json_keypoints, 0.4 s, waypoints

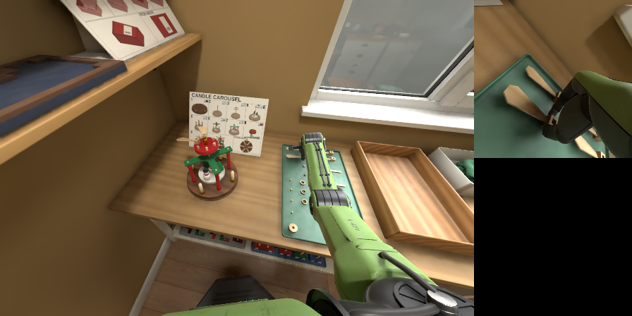R 679 -415 25, -6 -23 -97, 96 -26 0, 6, tips 15 31 125, 16 60 125, 6 44 69, -10 40 61. Base. Camera 129 -8 642, 68 -6 -73, -9 -100 0
{"arm": {"points": [686.0, -387.8, 141.2, 666.2, -411.8, 24.6, 691.5, -418.8, 24.7], "thumb": [14.9, 30.8, 124.6], "index": [15.8, 60.1, 125.3], "middle": [6.5, 44.0, 69.3], "ring": [-9.6, 40.2, 61.2]}, "base": [0.0, 0.0, 0.000]}

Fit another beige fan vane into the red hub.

{"arm": {"points": [691.5, -309.7, 264.3, 671.4, -335.0, 148.3, 691.2, -337.9, 147.2], "thumb": [15.5, 35.7, 123.0], "index": [16.0, 55.5, 124.1], "middle": [6.4, 43.9, 69.7], "ring": [-9.6, 40.2, 61.8]}}
